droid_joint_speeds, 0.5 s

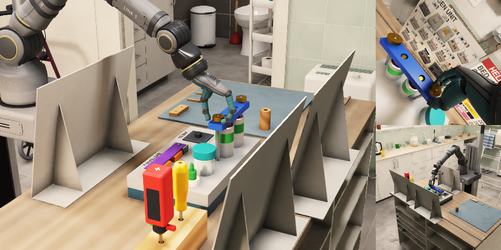R joints -7 37 -9 84 18 25 -18, 625 28 175, -3 -1 -100, 99 10 -3, 29, tips 12 18 104, 20 61 105, 5 59 104. Torso joints 583. Base. Camera 1129 -1122 689, -42 82 -39, 89 45 -1

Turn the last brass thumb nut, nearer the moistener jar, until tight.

[0.27, 0.13, 0.27, -0.20, 0.11, 0.27, -0.63, 0.68, 0.002, 0.006, 0.000, 0.001, -0.002, -0.001, 0.001, -0.009, 0.000, 0.000, 0.000, 0.000, 0.000]
